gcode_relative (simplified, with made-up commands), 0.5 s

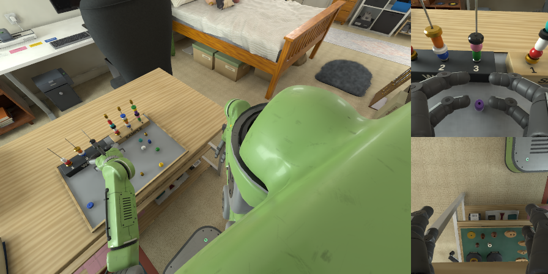R 286 -450 -5, 0 0 -100, 1 100 0, 126, tips 18 -74 147, 18 74 147, -18 74 147, -18 -74 147. L 655 -35 44, 86 0 -51, 0 -100 0, 23, tips 18 19 131, 18 -20 131, -18 -20 131, -18 20 131. Base. Camera 82 -56 669, 40 -44 -81, -74 -68 0

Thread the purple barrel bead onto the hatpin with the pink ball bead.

T2 G91 G1 X-0.5 Y-0.1 Z-12.6 A0.0 B0.0 C0.0 S10.9
T2 M100 (thumb) 0.0 -1.0 0.1
T2 M100 (index) 0.0 3.7 0.0
T2 M100 (middle) 0.0 4.2 0.0
T2 M100 (ring) 0.0 -3.7 0.0
